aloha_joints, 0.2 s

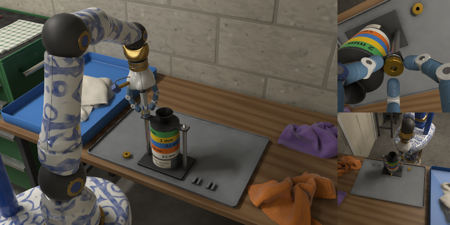R joints -10 10 19 110 -8 61 -28, 414 166 208, 3 -6 -100, 48 88 -4, 31, tips 0 -24 147, 20 12 147, -21 11 147. Torso joints 498. Base. Camera -129 -690 912, 49 65 -58, 79 -61 -3
[-0.181, 0.172, 0.336, 1.917, -0.144, 1.070, -0.490, 0.21, 0.000, -0.024, 0.147, 0.020, 0.012, 0.147, -0.021, 0.011, 0.147, 0.498, 0.000, 0.000, 0.000]

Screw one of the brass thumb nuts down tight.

[-0.135, 0.174, 0.387, 1.912, -0.151, 1.079, -0.974, 0.22, 0.000, -0.024, 0.147, 0.020, 0.012, 0.147, -0.021, 0.012, 0.146, 0.498, 0.000, 0.000, 0.000]
